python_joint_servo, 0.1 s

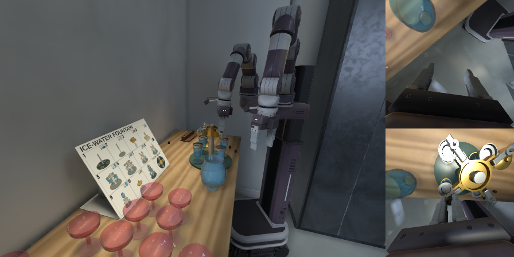R joints -52 41 24 70 -6 47 -115, 361 177 234, 4 -7 -100, -16 -99 6, 15. L joints 50 17 29 112 0 21 60, 268 436 241, 1 1 -100, -94 -34 -1, 73. Torso joints 844. Base. Camera 622 1030 507, -12 -95 -30, -99 12 1
right.servo_j([-0.915, 0.709, 0.425, 1.221, -0.099, 0.816, -2.000])
right.gripper.move(0.015)
left.servo_j([0.868, 0.301, 0.505, 1.953, -0.003, 0.371, 1.048])
left.gripper.move(0.073)
torso.move(0.844)
base.move(0.000, 0.000, 0.000)

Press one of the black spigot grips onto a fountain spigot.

right.servo_j([-0.915, 0.698, 0.425, 1.229, -0.094, 0.818, -2.003])
right.gripper.move(0.000)
left.servo_j([0.868, 0.298, 0.504, 1.955, -0.002, 0.371, 1.047])
